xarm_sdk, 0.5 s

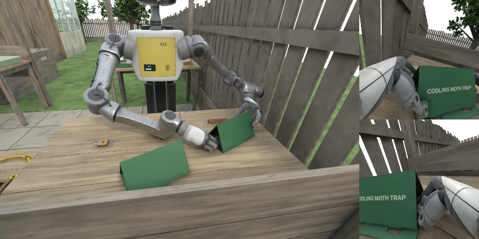R 566 264 13, -18 76 -62, 88 41 24, 0, tips 22 47 87, 18 53 135, 7 47 80, -11 44 71. L 463 429 52, 50 -59 -63, -82 -55 -14, 50, tips 12 -4 128, 16 -94 131, 7 -47 80, -11 -44 71. Base. Camera 1135 63 471, -86 6 -50, 7 100 1
right.set_servo_cartesian([565.9, 263.9, 12.7, 159.2, -48.2, 130.5])
right.set_gripper_position(0)
right.move_thumb(22.4, 47.3, 86.7)
right.move_index(18.4, 52.8, 134.8)
right.move_middle(6.6, 46.7, 80.3)
right.move_ring(-11.1, 43.9, 71.3)
left.set_servo_cartesian([463.5, 428.7, 52.3, -167.4, -49.5, -65.7])
left.set_gripper_position(409)
left.move_thumb(11.5, -4.3, 128.5)
left.move_index(16.0, -93.9, 131.3)
left.move_middle(6.6, -46.9, 80.2)
left.move_ring(-10.5, -43.6, 71.4)
base.move(0.0, 0.0, 0.0)

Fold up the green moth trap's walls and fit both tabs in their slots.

right.set_servo_cartesian([567.7, 264.1, -2.2, 160.7, -47.6, 129.0])
right.move_thumb(22.6, 47.6, 87.0)
right.move_index(14.0, 66.7, 137.1)
right.move_middle(6.6, 46.7, 80.2)
left.set_servo_cartesian([455.5, 424.2, 53.7, -153.7, -47.7, -76.0])
left.set_gripper_position(290)
left.move_thumb(11.8, -4.9, 128.5)
left.move_index(16.7, -87.1, 131.4)
left.move_middle(6.6, -47.4, 80.4)
left.move_ring(-11.0, -43.5, 71.5)
base.move(0.0, -0.1, 0.0)
